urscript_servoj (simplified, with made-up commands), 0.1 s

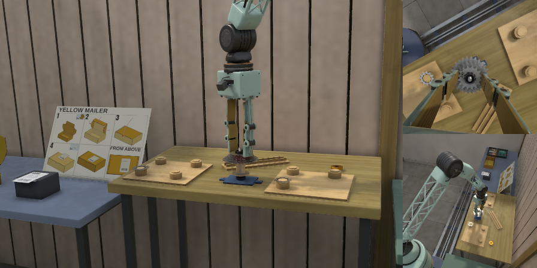R joints 35 42 106 0 32 -91, 651 -435 115, 0 0 -100, 83 -56 0, 64. Torso joints 229. Base. Camera 228 912 463, 37 -90 -21, -93 -37 -4
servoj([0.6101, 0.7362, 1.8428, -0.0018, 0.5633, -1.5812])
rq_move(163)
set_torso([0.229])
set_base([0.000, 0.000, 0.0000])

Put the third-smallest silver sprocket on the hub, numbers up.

servoj([0.6101, 0.7374, 1.8430, -0.0017, 0.5623, -1.5813])
rq_move(135)
